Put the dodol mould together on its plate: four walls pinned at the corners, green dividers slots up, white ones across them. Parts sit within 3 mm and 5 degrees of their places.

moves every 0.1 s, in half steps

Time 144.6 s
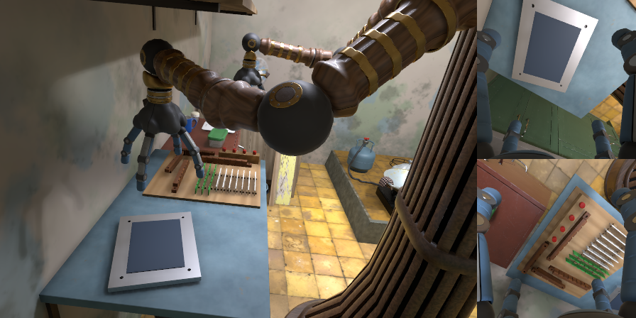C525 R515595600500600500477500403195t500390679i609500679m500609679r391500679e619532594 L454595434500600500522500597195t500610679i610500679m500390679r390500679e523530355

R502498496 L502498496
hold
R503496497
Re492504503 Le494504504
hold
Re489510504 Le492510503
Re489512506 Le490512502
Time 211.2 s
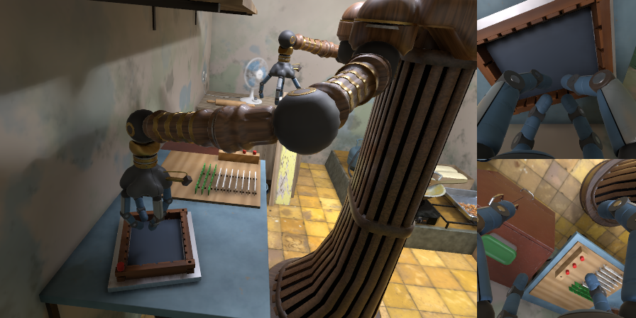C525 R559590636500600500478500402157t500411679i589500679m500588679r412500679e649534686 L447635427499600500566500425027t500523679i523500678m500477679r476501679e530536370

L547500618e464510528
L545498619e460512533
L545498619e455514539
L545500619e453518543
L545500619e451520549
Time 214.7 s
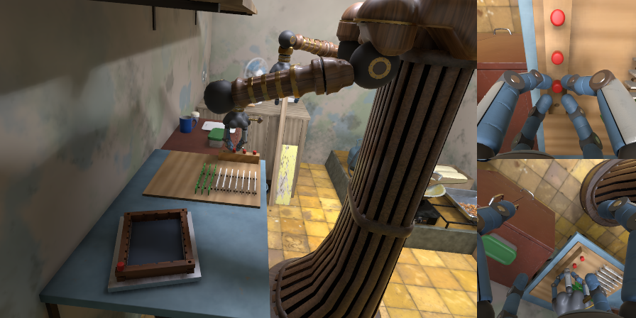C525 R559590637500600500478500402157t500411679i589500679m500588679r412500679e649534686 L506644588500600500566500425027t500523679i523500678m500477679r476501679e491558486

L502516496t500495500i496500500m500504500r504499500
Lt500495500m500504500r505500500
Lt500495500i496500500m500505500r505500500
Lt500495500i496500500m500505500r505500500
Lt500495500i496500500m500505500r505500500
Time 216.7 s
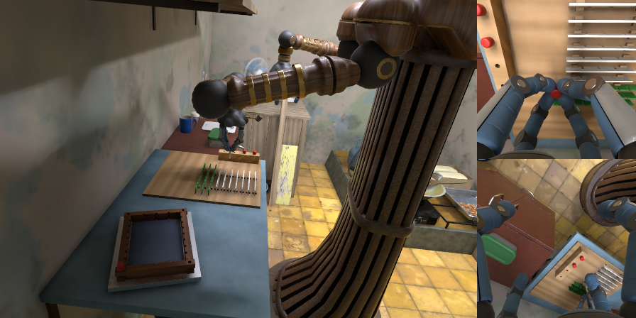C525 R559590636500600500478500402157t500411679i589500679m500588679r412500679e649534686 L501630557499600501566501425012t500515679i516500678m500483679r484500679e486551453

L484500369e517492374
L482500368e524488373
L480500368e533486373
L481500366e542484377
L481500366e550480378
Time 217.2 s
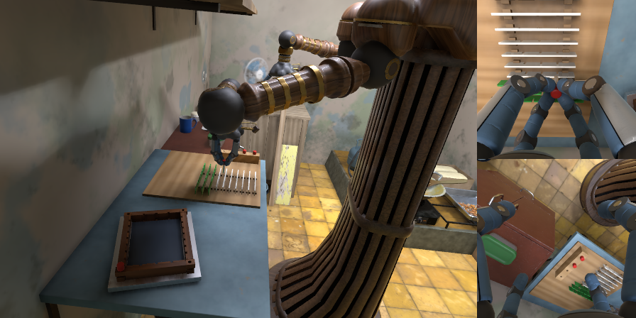C525 R559590637500600500478500402157t500411679i589500679m500588679r412500679e649534686 L496630521500600501566501425012t500515679i516500678m500483679r484500679e494548417

L482500368e557476383
L482500368e565476389
L482498370e572474394
L482500370e576468400
L482500368e581468408
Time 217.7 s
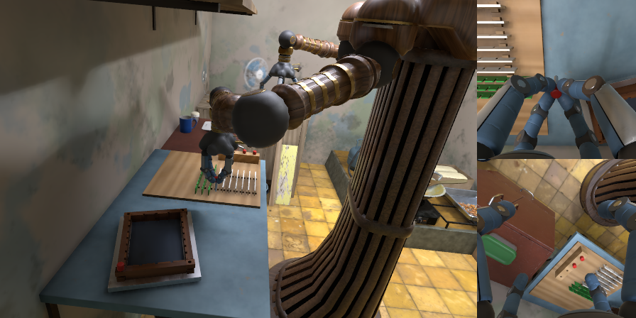C525 R559590636500600500478500402157t500411679i589500679m500588679r412500679e649534686 L490630482500600501566501425012t500515679i516500678m500483679r484500679e513541385

L482500368e584466416
L482498370
L483498371
L483500371
L483500371e580468451
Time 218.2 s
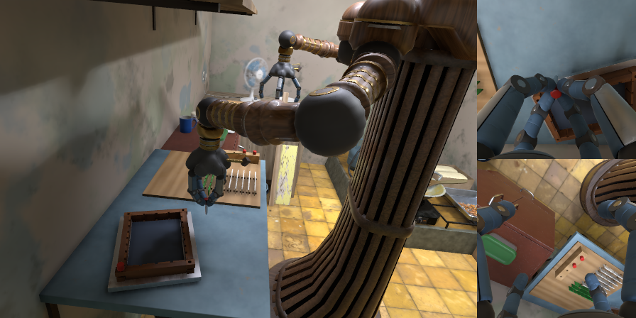C525 R559590636500600500478500402157t500411679i589500679m500588679r412500679e649534686 L485630447500600501566501425012t500515679i516500678m500483679r484500679e539533364

L482498370e574468460
L481498372e571474465
L483500373e564478473
L483504382
L487510399
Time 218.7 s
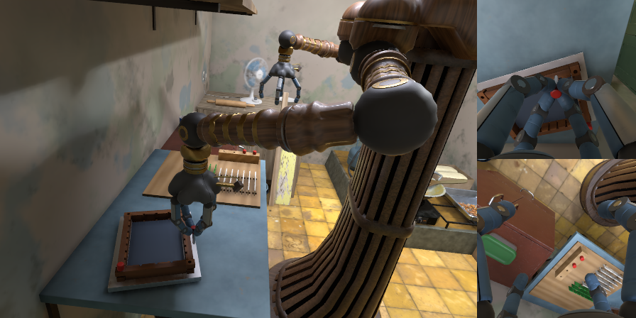C525 R559590636500600500478500402157t500411679i589500679m500588679r412500679e649534686 L480631415500600501566500425012t500515679i516500678m500483679r484500679e558527355

L492520431
L496526464
L498518488
hold
hold
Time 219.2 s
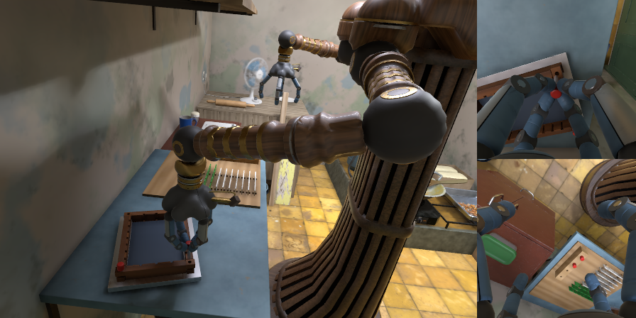C525 R558590636500600500478500402157t500411679i589500679m500588679r412500679e649534686 L478635405500600500566500425012t500515679i516500678m500483679r484500679e562529354

hold
hold
hold
L503500499
L505504498m498513492r512501493
L506508496
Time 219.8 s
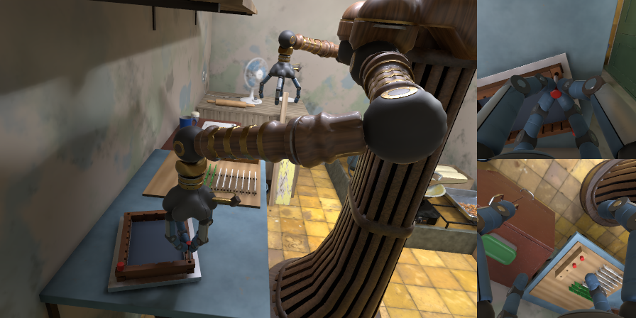C525 R559590636500600500478500402157t500411679i589500679m500588679r412500679e649534686 L478636405500600500566500425012t500515679i516500678m500483679r484500679e562529354

L503508497
L502508501
L502508501
L502508501
L502508501e493498501
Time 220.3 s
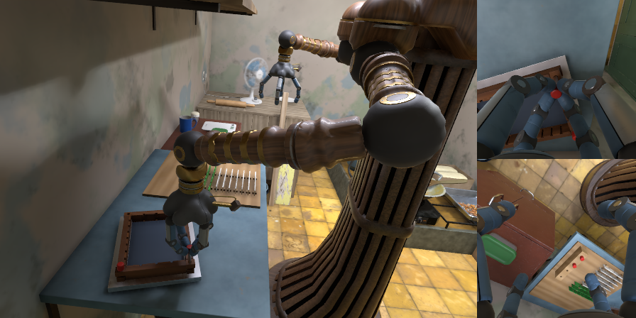C525 R559590636500600500478500402157t500411679i589500679m500588679r412500679e649534686 L479639405500600500566500425012t500515679i515500678m500483679r484500679e562531354

L504508502e492502503
L504508502e497504501
L502508501e497506501
L502510501
L502508501
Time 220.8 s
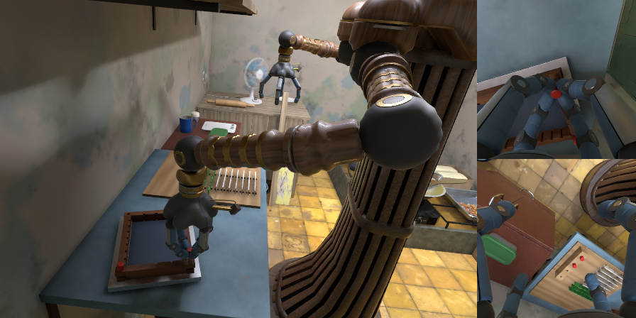C525 R559590636500600500478500402157t500411679i589500679m500588679r412500679e649534686 L479641405500600500566500425012t500515679i515500678m500483679r484500679e561532354

L502510501
L500510500
L500508500
L499508502
L502508501m499513494
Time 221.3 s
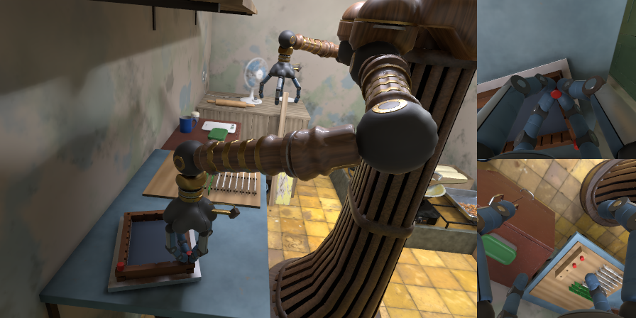C525 R559590636500600500478500402157t500411679i589500679m500588679r412500679e649534686 L478644405500600500566500425012t500515679i515500678m500483679r484500679e561534355

L502508501
L502510501
L502510501
L502508501
L502504501
